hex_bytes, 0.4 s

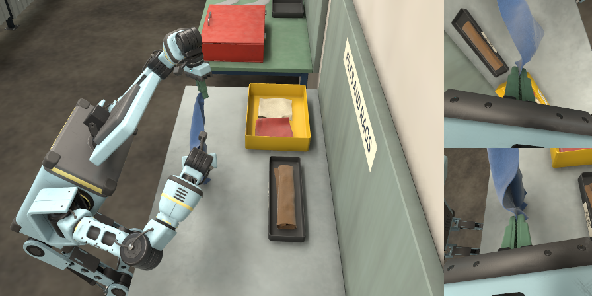R -101 1033 1121, -4 68 73, 100 -3 8, 2. L -86 886 1320, 21 97 -15, -59 25 77, 2. Base. Camera 1276, -2 65 76, 100 3 0

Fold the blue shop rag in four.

7FA71964373371786BFD78A386285586294552DFE6800800800
